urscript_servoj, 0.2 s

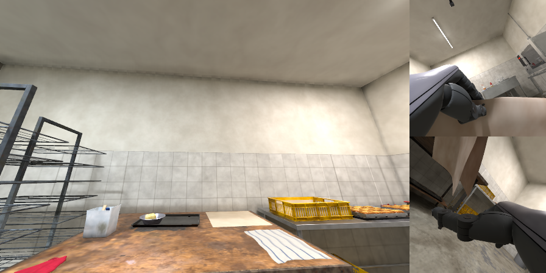R joints -15 0 118 47 -36 -46, 478 -160 432, 59 29 -75, 68 33 66, 35, tips 99 30 87, 24 81 125, 5 80 125, -13 77 121, -31 61 110. L joints 20 41 126 86 -42 -12, 540 202 784, 47 -70 -53, -43 34 -83, 0, tips 15 -35 125, 21 -50 125, 5 -49 126, -11 -48 122, -36 -85 110. Torso joints 30. Base. Head 49 -17. Camera 212 59 1243, 63 72 29, 75 -66 0
servoj([-0.2583, -0.0039, 2.0641, 0.8146, -0.6312, -0.8108]) # right
rq_move(162) # right
set_thumb([0.099, 0.030, 0.087]) # right
set_index([0.024, 0.081, 0.125]) # right
set_middle([0.005, 0.080, 0.125]) # right
set_ring([-0.013, 0.077, 0.121]) # right
set_little([-0.031, 0.061, 0.110]) # right
servoj([0.3412, 0.7234, 2.1979, 1.5086, -0.7336, -0.2033]) # left
rq_move(255) # left
set_thumb([0.015, -0.035, 0.125]) # left
set_index([0.021, -0.050, 0.125]) # left
set_middle([0.005, -0.049, 0.126]) # left
set_ring([-0.011, -0.048, 0.122]) # left
set_little([-0.036, -0.085, 0.110]) # left
set_torso([0.030])
set_base([0.000, 0.000, 0.0000])
set_head([0.8496, -0.2988])

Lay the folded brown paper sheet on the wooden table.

servoj([-0.2661, -0.0022, 2.0694, 0.8160, -0.6295, -0.8113]) # right
rq_move(161) # right
set_middle([0.005, 0.081, 0.125]) # right
set_ring([-0.014, 0.077, 0.122]) # right
servoj([0.3322, 0.7305, 2.2065, 1.5073, -0.7244, -0.1993]) # left
set_thumb([0.020, -0.072, 0.107]) # left
set_index([0.020, -0.030, 0.116]) # left
set_middle([0.005, -0.038, 0.120]) # left
set_ring([-0.011, -0.047, 0.122]) # left
set_little([-0.037, -0.087, 0.109]) # left
set_base([0.025, 0.008, -0.0115])
